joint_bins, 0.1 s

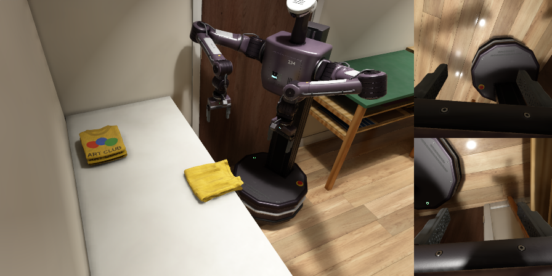R joints 113 51 -118 126 -74 6 101, 379 -199 844, 0 0 -100, 87 -49 0, 97. L joints 120 44 -121 129 -68 11 -17, 365 159 862, -1 -2 -100, -15 -99 2, 100. Torso joints 635. Base. Camera 1422 605 1753, -60 -50 -62, -66 75 3

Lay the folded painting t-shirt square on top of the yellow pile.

127 128 127 128 129 127 128 225 127 128 127 128 129 127 128 231 120 128 128 128
